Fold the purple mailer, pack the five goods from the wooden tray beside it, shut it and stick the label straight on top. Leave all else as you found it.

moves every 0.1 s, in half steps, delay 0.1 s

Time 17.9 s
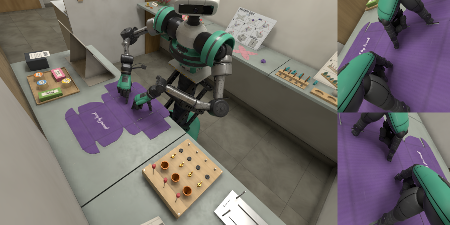C547 R458685451500600500498500400064t515492624i515599626m506543575r490540566l479539560e445640559 L481685427499600500600501498064t516508624i515401626m506456575r490460566l479460559e585659414

Ri500503498 L495506512
R493504504i499504498 L499502505i501498499
R495482503t497500500i499504498 L501482502t502497501
R498458504i499505497 L501458502t501497501i501497499
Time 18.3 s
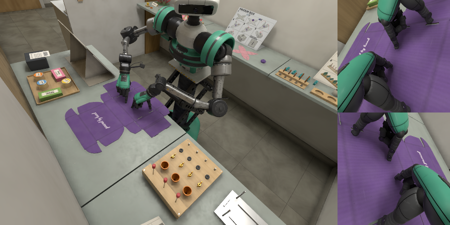C547 R457685452500600500501500400065t515492624i515600626m506543575r490540566l479539560e445638560 L480684429499600500600501501064t517508624i515402626m506456575r490460566l479460559e584660415

R500438500500500500500t500500501i500504499 L500440500t499500500
R503440501t502501500i500502499 L500440500t498502500
R500462500i500501500 L500462500
R500486500 L500486500
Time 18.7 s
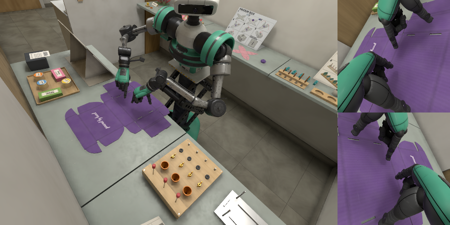C547 R457674452499600500501500400066t514491624i515601625m506543575r490540566l479539560e443635560 L480673429499600499600501501063t516508624i515403626m506456575r490460566l479460559e581658413

Lt499500500
Rt500500501
R497500495500498500500t500502501i500497501 L497500495t499497500i499498499
R479500468498488508500t500503501i500495501r500500499 L480502463500508500500t500492500i500503499
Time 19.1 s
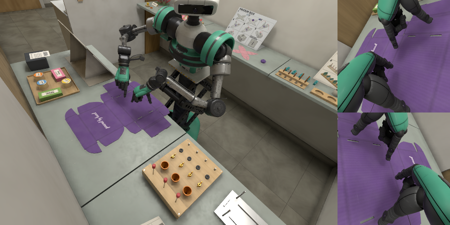C547 R456673452500600500501500400064t515493624i515601625m506543575r490540566l479539560e443635560 L480673429500600500600501501063t515508624i515403626m506456575r490460566l479460559e580658412

R459500438496476516500t500515503i500483503m500500497r500500497l500500498 L459504427501516502500t500489499i500506499
R447500422496470521500t500502500i500499500m500500499r500500499l501500500 L448504408501520502500t500490495i500506498
R446500420496468521500t500511501i500490501m500500499r500500499l500500499 L447504406502520503500t500490489i500508490
R445500423494468522500t500491498i500508498m500500502r500500502l500500501 L450504407500520504500t500489484i500512483
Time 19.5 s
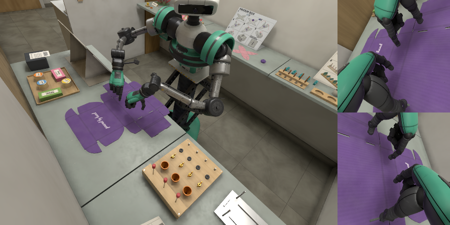C547 R446673437487599496521499402051t515502626i515592627m506543573r490540565l479539559e442636546 L470673412499600501599501488043t515493620i515413623m506456575r490460566l479460559e574653409

R446500425492468521500t501500500i500499500m500500501r500500501e499490431 L452506407500518504500t501490494i500507496m500500499
R449500425492470521500t500492498i500509498r500500501 L456512405500518504500t500488498i501512496m500500497r500499498l500500498
R449504425492470521500i500505499 L458518404500518504500t500499496i501501494m501500500r500499500l500501500
R453518432492470521500 L463522401499516505500t500497498i501505497m500500499r500500499l500500499
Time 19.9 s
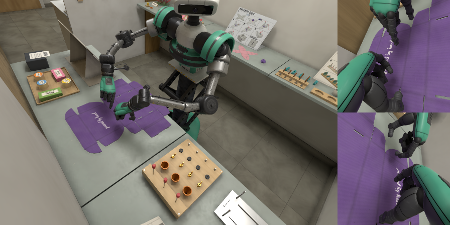C547 R436673423476596489540499408057t515498625i515596626m506543574r490540566l478539559e442634535 L462675394497600502597504476025t516481612i516426614m506456573r490460565l479460558e566649407

R458528444491470519500 L467524404499514505500t500489496i501510497m500500498r500500497l500500498
R469534460491476517500 L472524417499512503500t500503500i500497499m500500501r500500501l500500501
R479532473493484511500 L477520430499510503500t500497498i501503494m500501500r500500499l501500500
R484534481493488509500 L481516439499510503500t500509498i499491497m500500502r500500502l500500502
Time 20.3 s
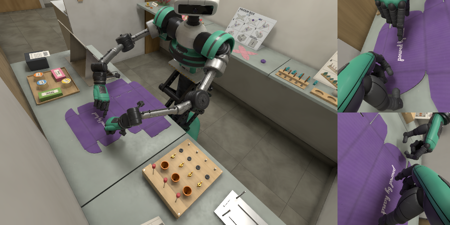C547 R428679412468592478557500418061t515495624i515599625m506543574r490540566l478539559e445635523 L455680376495600503594506467021t516478609i516428610m506457573r490460565l479461558e552641406

R490538487 L487510461l500500501
R494542494 Lt500506499i499494501
R497530499
L502500499
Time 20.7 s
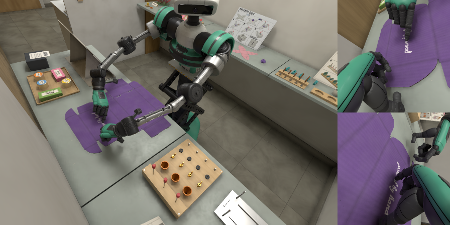C547 R427685409466591474560500420063t513493624i514599625m506543574r490540566l478539559e448637520 L453682369493600503593507464030t516484607i516422607m506457574r490460566l479461559e542632408

Rt503502501i502499500
hold
R497518502t505503501
R497518502i503499501
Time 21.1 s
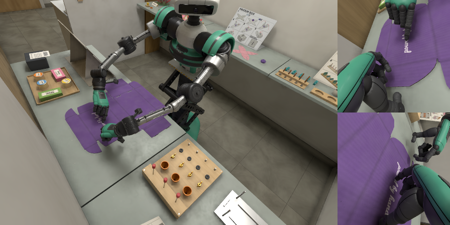C547 R427685409466590474560500420063t513494624i514599625m506543574r490540566l478539559e448637520 L453682369493600503593507464030t516484607i516422608m506457574r490460566l479461559e542632407

Rt505504501 L496502498
hold
Rt505504501
Rt506504501i503498500
Rt506505501
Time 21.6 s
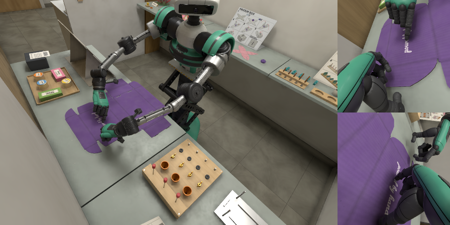C547 R427685409466590474560500420062t513494624i514599625m506543574r490540566l478539559e448637520 L453682369493600503593507464030t516484607i516422608m506457574r490460566l479461559e542632408

hold
Rt506505501i503497501 L497508499
Rt507506501 L494522501
L492532502
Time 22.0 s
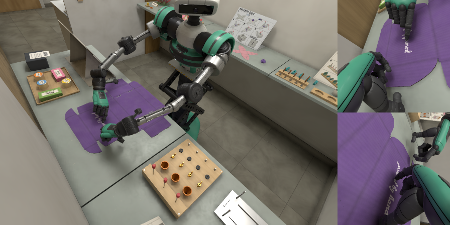C547 R426685409465590474560500420063t514494624i515599625m506543574r490540566l478539559e448637520 L453682369493600503593507464030t516484607i516422608m506457574r490460566l479461559e542632408

Ri503496502 L492536502
Rt507507502 L491528505
L487516510
L484504512
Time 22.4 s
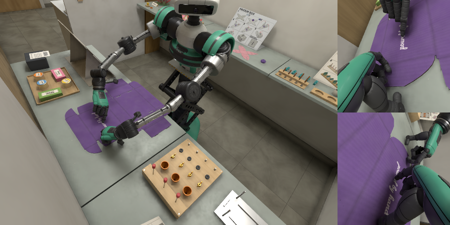C547 R426685409465590474560500420063t514494624i515599625m506543574r490540566l478539559e448637520 L452689370493600503593507464030t516484607i516422608m506457574r490460566l479461559e539631410

Ri502496501 L483504515
Rt507507501 L485504514
Ri502495501 L491504508
Rt508508502
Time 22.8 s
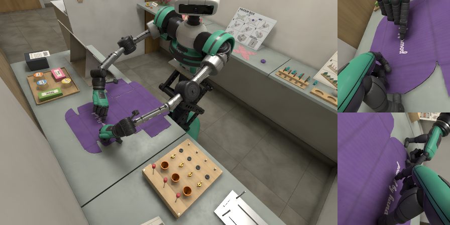C547 R426685409465590474560500420062t514494624i515599625m506543574r490540566l478539559e448637519 L450689373494600502593507464031t515486607i516422608m506457574r490460566l479461559e538631411

Rt508509502
L493502504t502498500
Rt508510502 L495498503
L495492503t503497499
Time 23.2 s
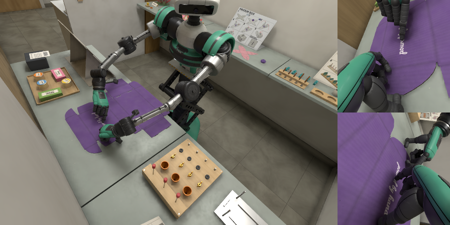C547 R426685409465590474561500420062t514494624i515599625m506543574r490540566l478539559e448637519 L449688373494600502593507464032t514486608i516422608m506457574r490460566l479461559e538632411

L493486504500500500500
Rt508510502 L491478505
Rt508511501 L489474509t504497498
L485470514
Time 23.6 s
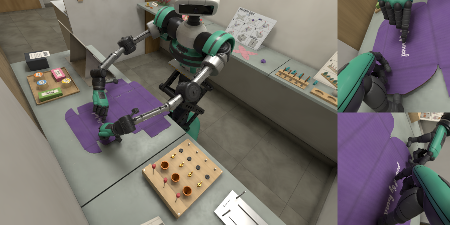C547 R426685409465590474561500420062t515494624i515599625m506543574r490540566l478539559e448637520 L449685373494600502593507463032t515486608i516422608m506457574r490460566l479461559e539632410

L481468518
Ri503495501 L479472519t504496498
Rt508511502i503494501 Lt504497498
Rt508512502 L497502502
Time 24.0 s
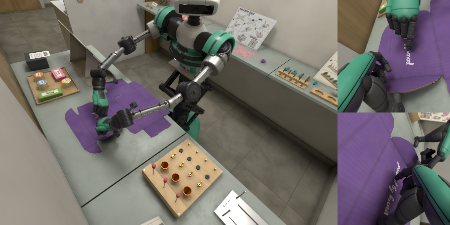C547 R426685409465590474561500420062t515494624i515599625m506543574r490540566l478539559e448637520 L447679375493600502593507463030t516484607i516422608m506457574r490460566l479461559e539631410

L511514484
L521518473
Ri502493502 L526516469t499501500
L520510474t497502501
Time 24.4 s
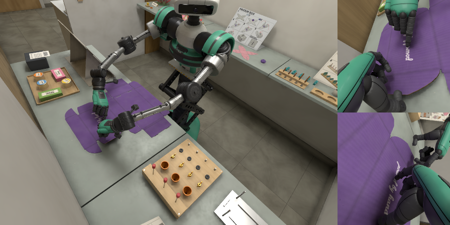C547 R426685409465590474560500420062t515495624i515600625m506543574r490540566l478539559e448637519 L451681372493600502593507463028t519482606i516422608m506457574r490460566l479461559e540632409

L510506485t497503501
Ri502492502
Rt508512502
hold
R502504503 L499504498
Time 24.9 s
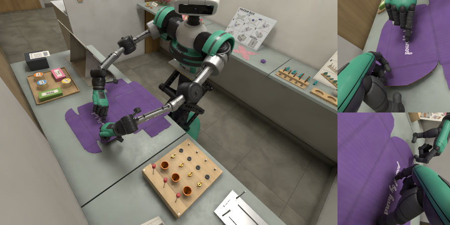C547 R426685409465590474560500420061t515495624i515599625m506543574r490540566l478539559e448637519 L452681370493600502593507463031t516485607i516422608m506457574r490460566l479461559e541632408

R504472507i501492502 L499506498
R522448517498500501500 L498508501501502502500
R556444539493500509500t500498500i499502499e474492566 L499506503
R589464561491500512500t494491499i499506499e478502589 L502506503
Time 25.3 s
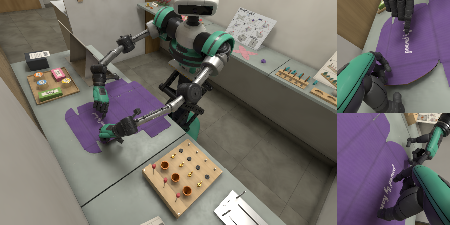C547 R429678411464590474560501420047t522506626i516592627m506543574r490540566l478539559e446636522 L452683370493600503592508463031t516485607i516422608m506457574r490460566l479461559e541632408

R606476570489500513500t493490498i499506498 L502506503
R611486570488500514500i499503499 L502506503501502502500
R614496568489498516500 L501508502
R617506561489498516500t499499500 L500508500
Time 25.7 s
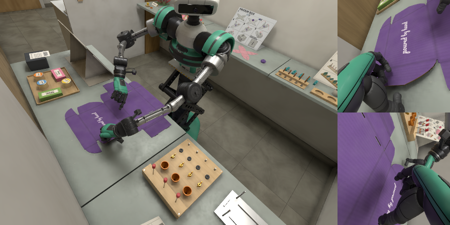C547 R450673425455583466560500420060t516496624i515598625m506543574r490540566l478539559e443637541 L452684370492600503592509462031t516485607i516422608m506457574r490460566l479461559e541632409

R619516553488500519500 L501508502
R622524546486500520500 L501506502501502502500
R623528544486500520500 L501506502
R608530538487500517500 L500506500
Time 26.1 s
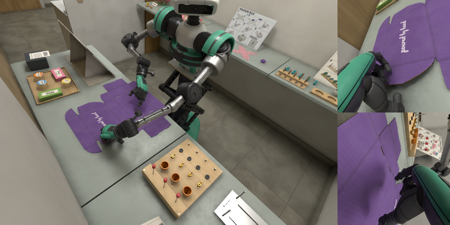C547 R478677437444571457561501421060t515495624i515598625m506543574r490540566l478539559e450649550 L452686370491600504592509461031t516485607i516422608m506457574r490460566l479461559e540632409

R579536528489500513500 L501508502
R549542516493500509500 L499506503499500503500
R519548505 L499508503
R502540499 L498506504501502502500
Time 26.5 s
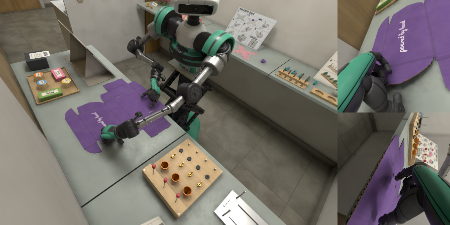C547 R490684441439565454561500420060t515495624i515598625m506543574r490540566l478539559e457657552 L452687371490599504591510461031t516485607i516422608m506457574r490460566l479461559e541633409

L492502510502502503500
R496516500 L486500515
Rt505501501i504501501 L484502516502500503500
Rt506501501i505501501 L482502517502500503500
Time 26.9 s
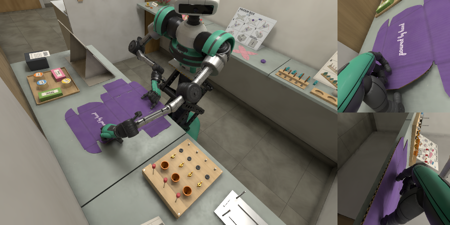C547 R490686441439564453561499420061t510495624i511598625m506543574r490540566l478539559e459658553 L450687373489599505591512460031t516485607i516422608m506457574r490460566l479461559e540633410

Rt508501501 L484502516503500505500
Rt507501501 L487500513
Rt505508502i504494502m500500499r500500499l500500499
Rt505516502i504487502m500500497r500500497l501500497 L497496502504500507500t500499500
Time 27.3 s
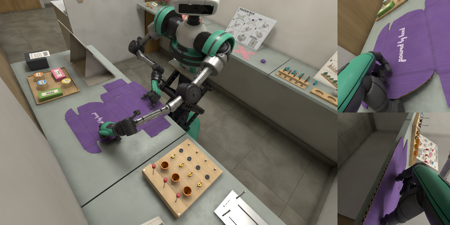C547 R490686441439564453561499420061t511495624i512597626m506543574r490540566l478539559e459658553 L447687377486599506591515460031t516485607i516422608m506457574r490460566l479461559e540635411

Rt505523502i504479502 L498490501508502518500
Rt505525501i504475502m500500497r500500497l501501497 L498484501513502530500
Rt506516500i504481501m500500497r500500497l501501498 L499482503515502533500
Rt506503501i504491501m500500497l500500498 L499482503517502532500
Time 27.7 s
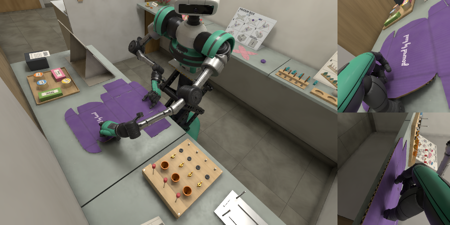C547 R490686440439563452561499421036t510515626i512588627m506543570r490540562l479540556e459658553 L447684377468594514586535461030t516485607i516422608m506457574r490460566l479461559e544640411

Rt505494500i503498500m500500497r500500497l500500498 L501482502516502530500
Rt505490500i503502500m500500497l500500498 L501480502516502530500
Rt505487500i503504500m500500497r500501497l500501498 L502480499516502530500
Rt505488500i503505500m500501498r500501499 L502484499512502525500t501500499
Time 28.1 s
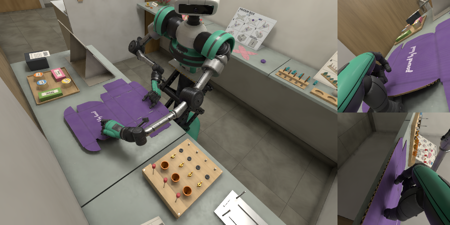C547 R490686441439563452561498421043t509509625i512589626m506544566r490540559l479540553e459658554 L446679378449582524575557465031t516485607i516422608m506457574r490460566l479461559e546643412

Rt505491500i503505500m500501500r500502500l500501500 L500492500
R496514500t505493499i503505499m500500502r500501502l500500502
Rt506494499i504506499m500500504r500500503l500499503 L497500499500500500500
Rr500499503
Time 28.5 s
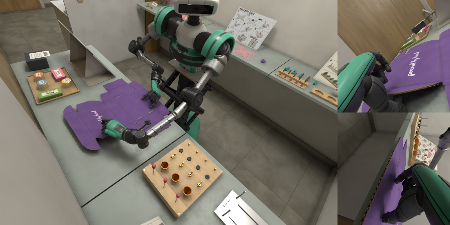C547 R490686441439563452561498421050t509502625i512591626m506544567r490542559l478541554e459658554 L446678378444579526571562466030t517485607i516422608m506457574r490460566l479461559e546644412

Rt505495500i503506500m500500503r500499503l501499502 Lt499500500
Rm500499503l501500502 L501502497i501505500
Rr500500502 L502504496
Rm500500502l500500502 L504504495i501505500
L504506495i501505500
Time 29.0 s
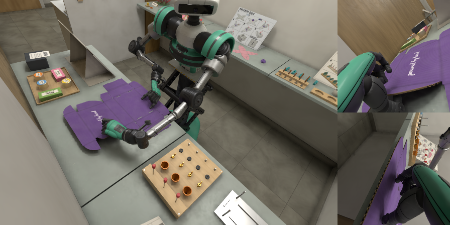C547 R490686441439563452561499421053t510500625i511593626m506543571r490540563l479540557e459658554 L446678378444579526571562466029t516485607i517425608m506457574r490460566l479461559e546644412

L506506494i500505500
Rm500500501r500500501 L504504495i500505500
L505504497i500505500
L505504497i501505500
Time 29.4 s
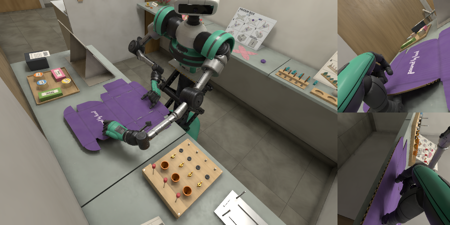C547 R490686441439564452561499421054t510499625i511593626m506544572r491540564l479539558e459658554 L447679377444579526571562466026t516485607i517431608m506457574r490460566l479461559e546644412

Rt506497500 L504506495i501505500
L504506495i500505500
L502504496i500505500
Rt505497500 L504504495i500505500
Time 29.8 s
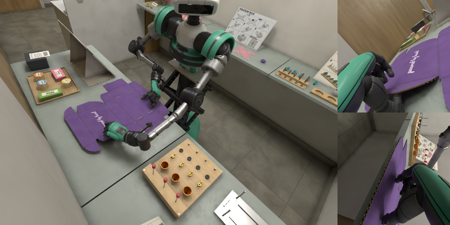C547 R490686441439564452561499421054t510499625i511593626m506543573r491540565l479539558e459658554 L448680377444579526571562466023t516485607i518437608m506457574r490460566l479461559e547644412

L504504495i501505500
L505504497i501505500
L503504498i501505500
L502504496i500505500
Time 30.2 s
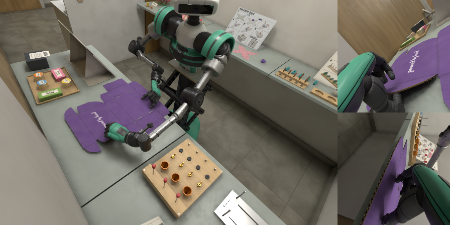C547 R490686441439564452561499421054t510499625i511593626m506543573r491540565l479539558e459658554 L449681376444579526571562466020t516485607i519443608m506457574r490460566l479461559e547644412

L502504496t500497500i500502499
Lt501490498i501507495m500500498r500500498l500500498
Lt502482495i503513490m500500497r500500497l501500497
Lt502479493i504515488m500500497r500500497
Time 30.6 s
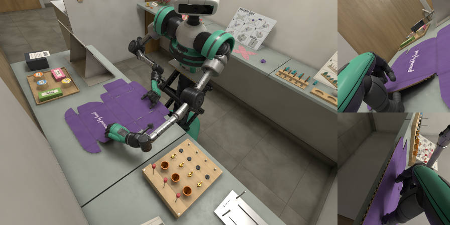C547 R490686441439564452561499421054t510499625i511593626m506543573r491540565l479539558e459658554 L450682376444579526571562466014t516481607i519449607m506457573r490460566l478461559e547644412

L500498500498502501500t501485495i502510493m500500497r500500497l501499497
L501490502494504506500t502483493i502512494m500500497r500500497
L504482502490504511500t502486493m500500497r500500497l500500498
L505474504486506515500t502485491i503515489m500500497r500500497l500500498e525520499
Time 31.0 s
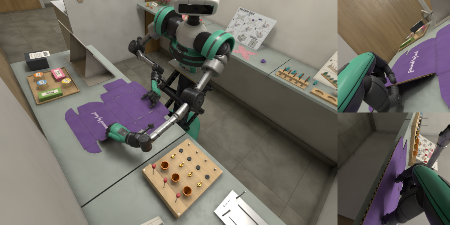C547 R490686441439563452561499421054t510499625i511593626m506543573r491540565l479539558e459658554 L450681376443578526569562464000t516469607i520454604m507456569r490460561l479460555e548644412

L508468505482508517500t503485489i504517486m500500497l500500498
L508470505482508517500i504517484m500500497r500499497l500499498
L509472507484508516500m500500497l500499498
L509474507484508516500i504517485m500499498
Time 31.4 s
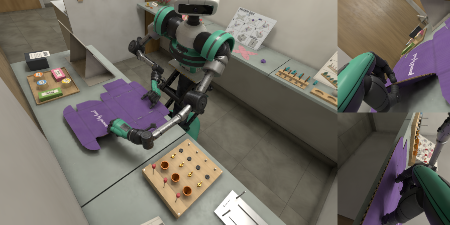C547 R490686441439563452561499421055t510499625i511593626m506543573r491540565l479539558e459658554 L451675377436574520560565453000t516467608i520453606m507456565r490460558l479460553e553649412

L511474507484508516500r499499499l500499499
L515472510481508516500
L517472513480508517500
L517470513478510518500i504518484m500499499r500498499
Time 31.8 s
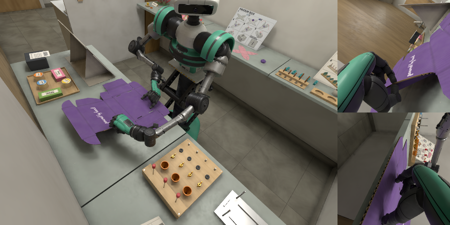C547 R490686441439563452561498421055t510499625i511593626m506543573r491540565l479539558e459658554 L453669379428568515549565442000t517467608i520453606m507456563r490458557l478458551e557652413

L518472515478510518500
L520474518476510519500
R497516499505502501500 L524476521476508519500
L524474521476508519500
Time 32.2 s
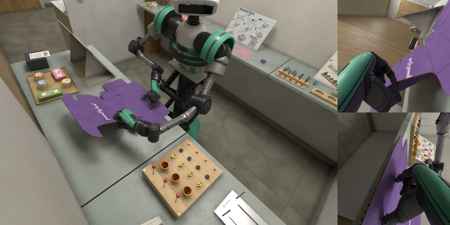C547 R490686441440563452561498421055t509499625i511594626m506543573r491540565l479539558e458658554 L457663382420560509536559428000t517467608i520453606m507455562r490457556l478458551e561656414

L524476521475508517500
L527478521475508517500i505518483
L527482521475508517500
L527482521475508517500
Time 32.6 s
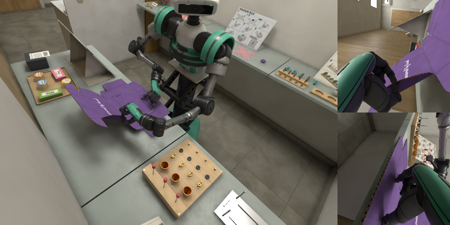C547 R490686441439563452561498421056t510498624i511594626m506543573r491540565l479539558e459658554 L462657388413549502524547415000t517467608i520454606m507455562r490457556l478458551e569661417

R496514500 L528484523473508518500
Rm500500499 L529488525473506518500
Rr500500499 L529490525472506516500
L529490525474506515500
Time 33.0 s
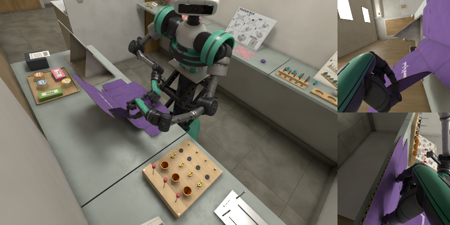C547 R490686441439563452561499421056t510498625i511594626m506544572r491540565l479539558e459658554 L468653392407537498515531406000t518467608i520454606m507455562r490457556l478458551e575664420

L529492525475504517500
L530496527476502519500
L530498527477502520500t500486490i505518482
L530500527478500522500
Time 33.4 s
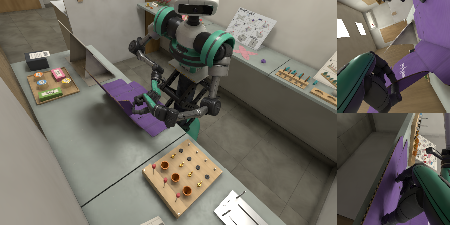C547 R490686441439563452561499421056t510498625i511594626m506543572r491540564l479539558e459658554 L473651397404526495510516402000t518467608i520454606m507455562r490457556l478458551e580667424

L529500525481500523500
L526504524482500520500
L524506521483502519500
L524508521483502519500
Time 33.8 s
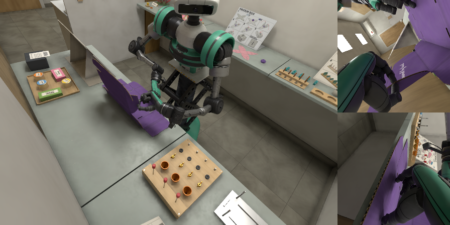C547 R490686441439563452561499421056t510498625i511594626m506543572r491540564l479539558e459658554 L479651403401509492508503400000t518467608i520454606m507455562r490457556l478458551e587671432

L526508524482500520500
L530512527478500522500
L529512525479500524500e514516555
Re494496494 L520510518483500519500t500487490i505518481e470522571
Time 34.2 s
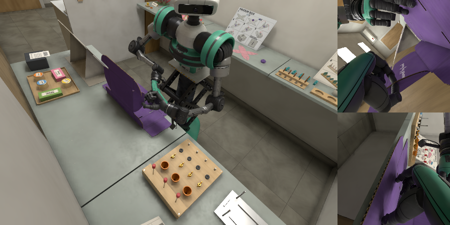C547 R490686441439563452561499421056t510498625i511595626m506543572r491540564l479539558e459658554 L484652408401493492509490401000t518467608i520454606m507455562r490457556l478458551e592674440

L513508511490500511500e448520570
Rt506499500i504502500 L505506504e463510540
hold
hold
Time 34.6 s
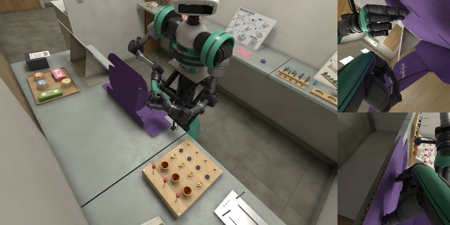C547 R490686441439563452561499421056t510498624i511595626m506543572r491540564l479539558e458658553 L487654411402482493510482402000t518467608i520454606m507455562r490457556l478458551e585677453

Rt505499500
Ri504502500
Rt505499500 L495498496504500495500t499492495i503512490
Rm500500501r499500501 L486492488511500487500t500499499i500501499e509494464
Ri504502500 L478486478517500481500t500501500i500499500e510488446
